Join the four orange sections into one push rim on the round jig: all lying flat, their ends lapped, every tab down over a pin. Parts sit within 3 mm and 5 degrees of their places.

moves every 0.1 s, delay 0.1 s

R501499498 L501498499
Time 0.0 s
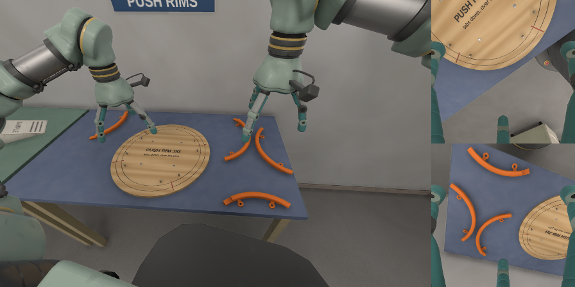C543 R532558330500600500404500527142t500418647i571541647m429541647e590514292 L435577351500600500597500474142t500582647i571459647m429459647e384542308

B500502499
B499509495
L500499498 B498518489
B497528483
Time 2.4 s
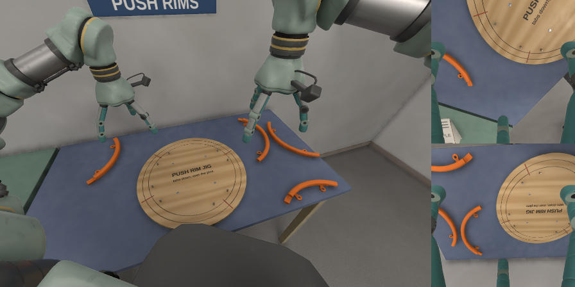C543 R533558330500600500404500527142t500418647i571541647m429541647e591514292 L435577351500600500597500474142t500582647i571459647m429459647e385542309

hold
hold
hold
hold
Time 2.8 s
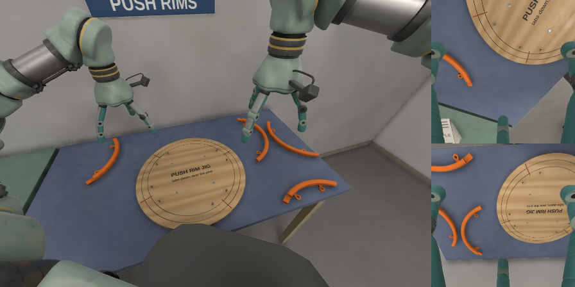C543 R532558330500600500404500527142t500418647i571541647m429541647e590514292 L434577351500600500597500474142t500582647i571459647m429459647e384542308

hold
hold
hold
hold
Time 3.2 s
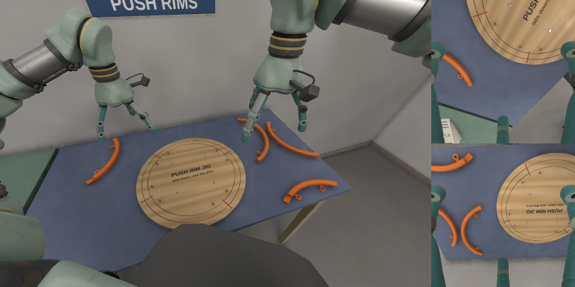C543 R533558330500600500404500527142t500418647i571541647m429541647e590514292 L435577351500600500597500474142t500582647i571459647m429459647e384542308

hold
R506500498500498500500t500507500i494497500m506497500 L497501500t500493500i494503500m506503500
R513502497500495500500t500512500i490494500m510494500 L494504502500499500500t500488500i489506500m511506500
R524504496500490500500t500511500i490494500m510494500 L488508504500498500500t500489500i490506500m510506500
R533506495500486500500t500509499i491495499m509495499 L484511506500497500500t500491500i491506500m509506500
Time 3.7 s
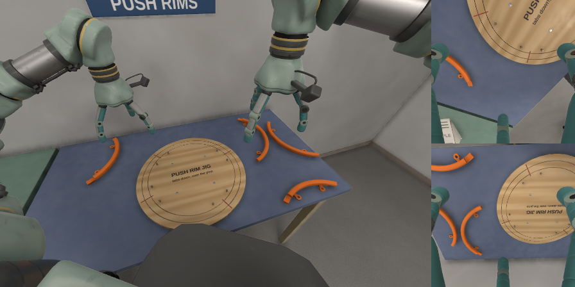C543 R535559330500600499403500524130t500427647i563537647m437537647e593515291 L434578351500600500597500474130t500573647i563463647m437463647e384543308

R542508495500482500500t500506500i491495500m509495500 L478515509500496500500t500494500i491506500m509506500
R549510494500480500500t500505500i490495500m510495500 L474519511500496500500t500495500i490506500m510506500
R553511494500478500500t500505500i490494500m510494500 L472521512501495500500t500495500i490505500m510505500
R554511493500477500500t500507500i490494500m510494500 L471521512501495500500t500493500i490505500m510505500
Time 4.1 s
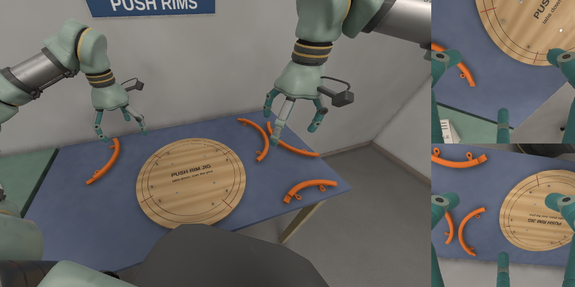C543 R546561328500600499400500507111t500434647i554531647m446531647e601516287 L427582354500600499598500478111t500566647i554469647m446469647e381545306

R554511493500477500500t500508500i490494500m510494500 L472521511501495500500t500492500i490505500m510505500
R554511493500477500500t500508500i490494500m510494500 L471521511500495500500t500492500i490506500m510506500
R554512493500477500500t500508500i490494500m510494500 L472522511500496501500t500492500i490506500m510506500
R554512494500477500500t500508500i490494500m510494500 L471522512500496501500t500492500i490506500m510506500
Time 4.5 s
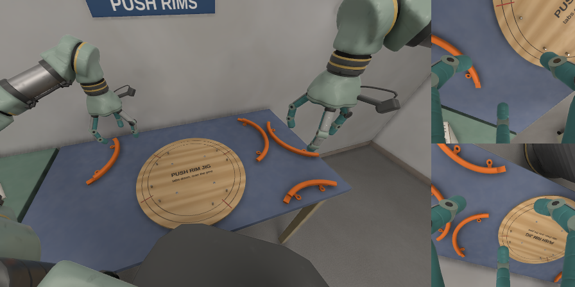C543 R563565327500600499402500481087t500443647i542524647m458524647e613518278 L418590359501600500599499484088t500557647i542475647m458475647e378548302

R554512494501477500500t500509500i490494500m510494500 L472522512501496501500t500491500i489506500m511506500
R554511494500477500500t500510500i491495500m509495500 L472523512501495500500t500491500i491506500m509506500
R554511493501477500500t500512500i495497500m505497500 L472523511501495500500t500488500i495503500m505503500
R554511493500477499500t500512500i496498500m504498500 L472523511500495500500t500488500i497502500m503502500
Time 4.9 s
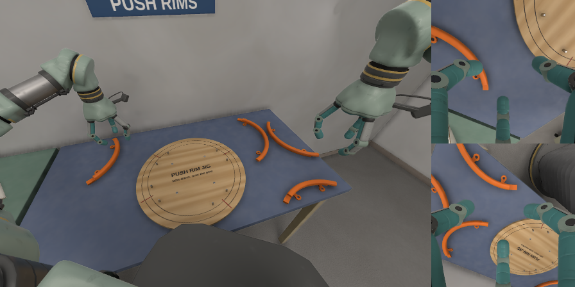C543 R583570325499600499412499453060t500455647i530517647m470517647e625521266 L407599364500600500599500489060t500545647i530483647m470483647e376552300

R554511493500477499500t500505500 L472523511500495500500
R554512494500476499500t500507498i488493496m512493496 L473523511500496500500t500493498i488507496m512507496
R554512494500476500500t500504500i499500500m501500500 L473524511501496500500t500496500i499500500m501500500
R554512494501476500500t500507499i493496498m507496498 L473524511501496501500t500492498i492505497m508504497
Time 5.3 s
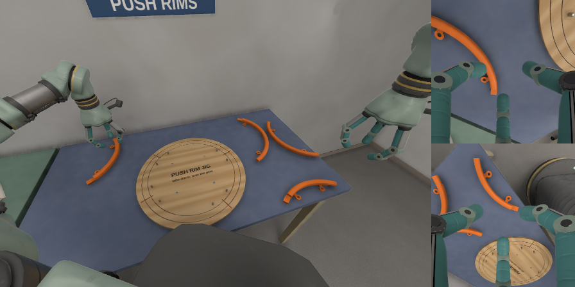C543 R601574323500600499427500431043t500465646i523513645m477513645e631524258 L397607368500600500600499494043t500534646i524487646m476487646e376555301

R554511493501477500500t500502501i505503502m495503502 L474524511501495501500t500498500i505497501m495497501
R554511493500477500500i504502501m496502501 L474524511500495501500m496498501
R554511493500477499500 L475525510500496500500t500502501
R553511494500477499500 L476526510500496500500
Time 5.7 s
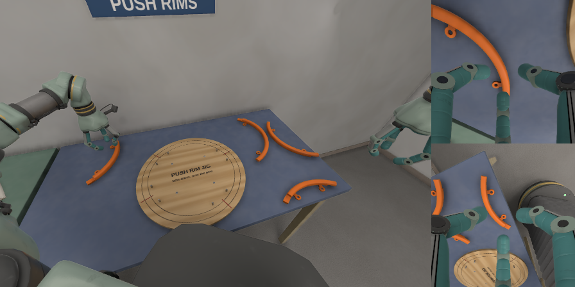C543 R619578321499600500448500415044t500469647i525515647m475515647e635526252 L388616372500600500600500500044t500530646i526485646m474485646e378557302

R548510494501479500500 L479526508
R542509495500481500500 L484523507501497500500
R532507495500486500500 L490519504
R524505497500490499500 L494514502
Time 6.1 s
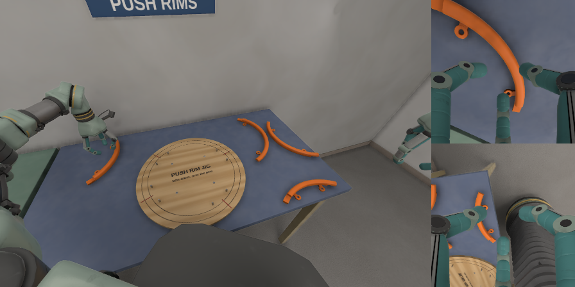C543 R633582319499600500467500406046t500468647i527516647m473516647e636528249 L382624375500600500600500503047t500531647i527484646m473484647e379560304

R513502497500494499500
R506500498 L499503499
hold
hold
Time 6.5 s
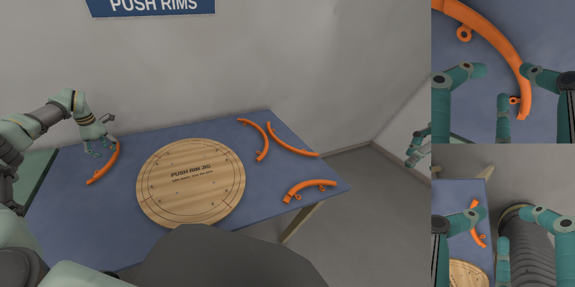C543 R639583319500600500476500403046t500468647i527516647m473516647e637529248 L381628376500600500600500504047t500531647i527484646m473484647e380562305

hold
R500499499
hold
L500497498
R500498498 L500496498
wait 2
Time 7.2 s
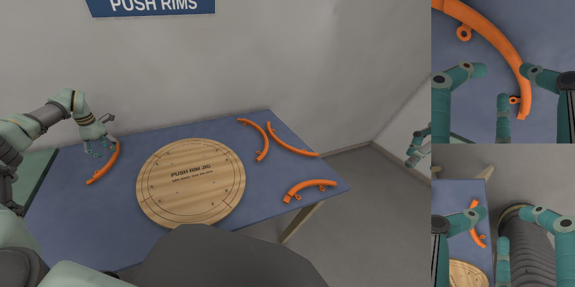C543 R639583319500600500476500403046t500468647i527516647m473516647e637528248 L380627375500600500600500504047t500531647i527484646m473484647e380562305

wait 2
L502503497
L504508497500500501500
L506514496
L506517497499500501500
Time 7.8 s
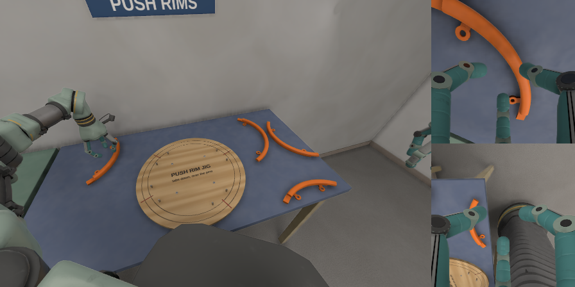C543 R639583319500600500476500403046t500468647i527516647m473516647e637528248 L381628375500600500600500504047t500531647i527484646m473484647e380562304

L504518497
R500499499 L502517498t500496500i497501500m504502500
L501513498t500488500i491505500m510506500
L501509498t500488500i491505500m510506500
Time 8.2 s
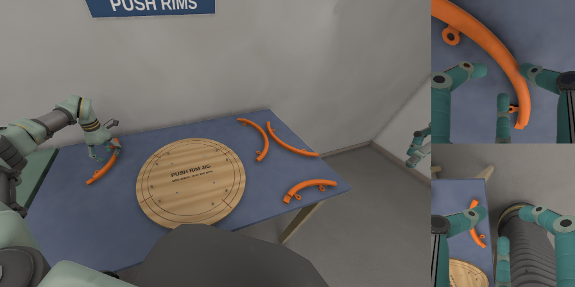C543 R639583319500600500476500403046t500468647i527516647m473516647e637528248 L382634374499600499600501504046t500531647i527484646m473485647e380564305

L500505499t500502500i491506500m511506500
L500502499i491505500m505503500
Li496503500m505504499
Li496503500m505503500
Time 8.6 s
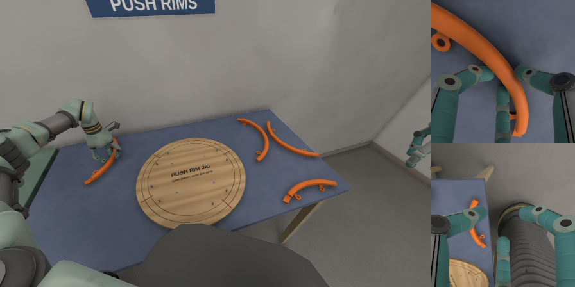C543 R639583319500600500476500403046t500468647i527516647m473516647e637528248 L382637374499600499600501504027t500528647i516491647m485491647e381566305

Li496503500m505503500
Lm505503500
Li495502500m505503500
Li495502500m505503500
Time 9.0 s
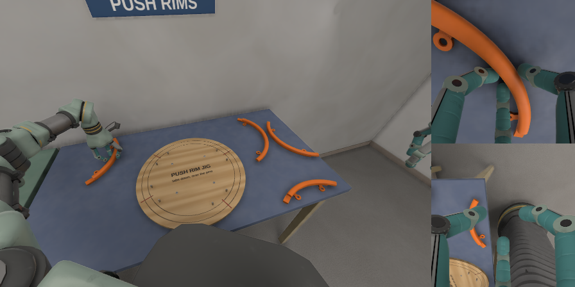C543 R639583319500600500476500403046t500468647i527516647m473516647e637528248 L382637374499600499600501504022t500529647i512493647m489494647e381566305

Li495503500m505503500
Li495503500m505503499
Li495503500
Lt500488496i487508491m514508490
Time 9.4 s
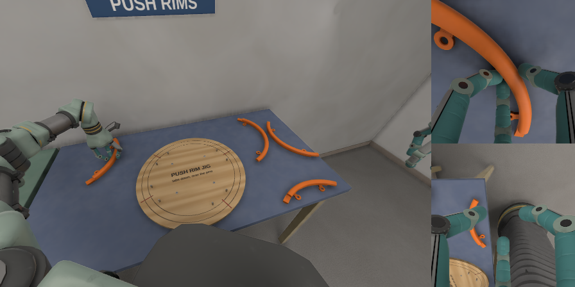C543 R639583319500600500476500403046t500468647i527516647m473516647e637528248 L382637374499600499600501504015t500530647i507496648m494496648e381566305

Lt500476490i474515478m527515477
Lt500468483i467519465m535520464
Lt500470484i468518467m534519466
Lt500470484i467518467
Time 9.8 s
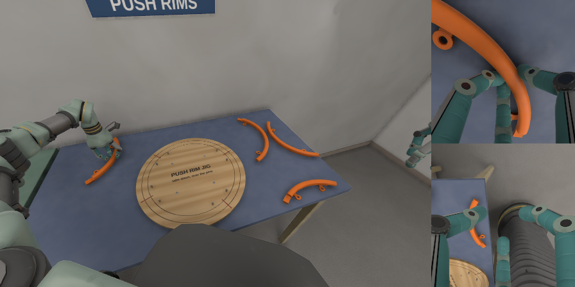C543 R639583319500600500476500403046t500468647i527516647m473516647e637528248 L382637374499600499600501504009t500527646i505498646m495498646e381566305

Li468518468
hold
Lt500471485
hold
L501494499
L501487499
L501476499
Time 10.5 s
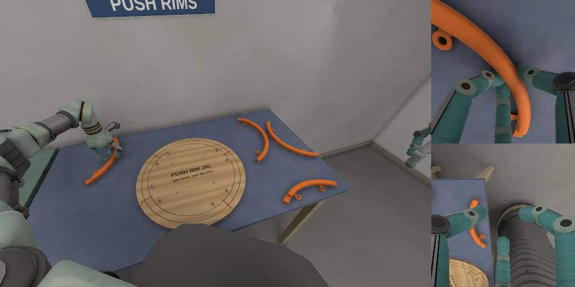C543 R639583319500600500476500403046t500468647i527516647m473516647e637528248 L382637374499600499600501504009t500526645i505497646m495498646e381566305

L500465498
L501460498
L500464498
L500475498
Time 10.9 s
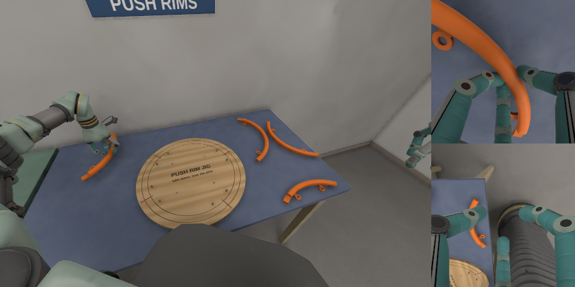C543 R639583319500600500476500403046t500468647i527516647m473516647e637528248 L382627374499600499600501504009t500526645i505497646m495498646e379561304

L500486499
hold
hold
hold
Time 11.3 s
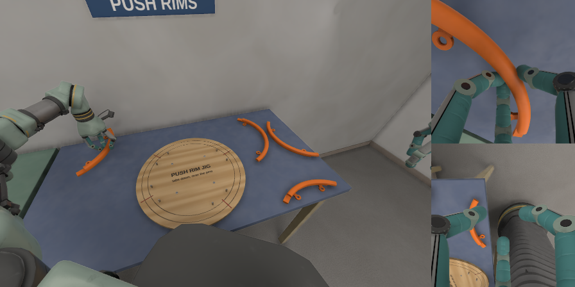C543 R639583319500600500476500403046t500468647i527516647m473516647e637528248 L382622374499600499600501504009t500526645i505497646m495498646e379559304

hold
B501498499
B505490495
B511479488
B517467482
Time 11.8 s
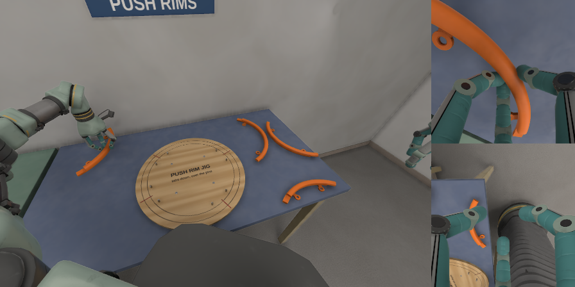C543 R639582319501600500476500403046t500468647i527516647m473516647e638528248 L383623374500600499600500504009t500526645i505497646m495498646e381559304

B521457476
B525449472
B528443468
L499498497 B529439466
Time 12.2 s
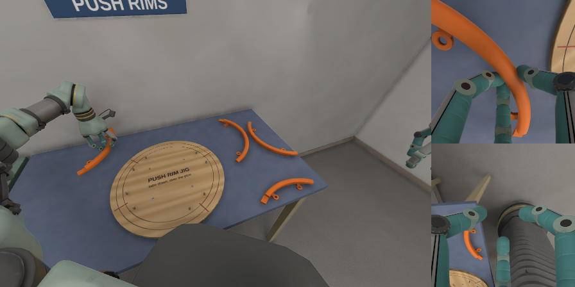C543 R640583319500600500476500403046t500468647i527516647m473516647e641529247 L383622374499600499600501504009t500526645i505497646m495498646e384559306

B529437465
B529438466
L500498498501500501500 B529442467
B526447470
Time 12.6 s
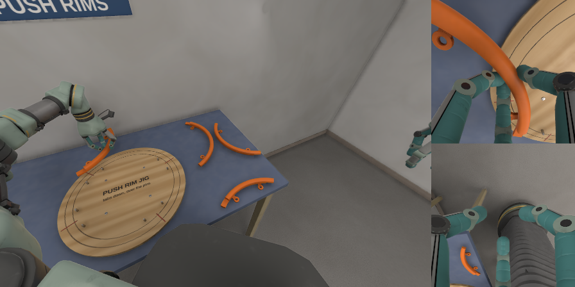C543 R639583319500600500476500403046t500468647i527516647m473516647e640528247 L382622374499600499600501504009t500526645i505497646m495498646e383559306

B522454474
B518463480
B513474485
B507486492
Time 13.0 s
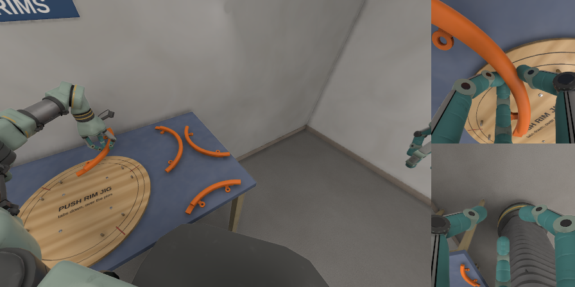C543 R638583318500600500476500403047t500468647i527516647m473516647e635528247 L381622374498600500600502504009t500526645i505497646m495498646e377559303

hold
hold
L498500499500500499500
hold
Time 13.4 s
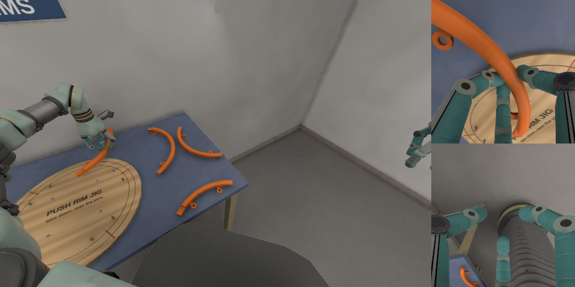C543 R638583319500600500476500403047t500468647i527516647m473516647e636528248 L381622374498600500600502504009t500526645i505497646m495498646e378559303

hold
hold
hold
hold
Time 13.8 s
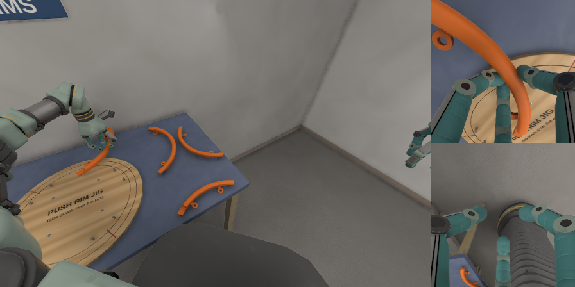C543 R639583319500600500476500403047t500468647i527516647m473516647e636528248 L382622374499600500600501504009t500526645i505497646m495498646e379559304

hold
L504495495
L509491490500499500500
L517488480500498500500
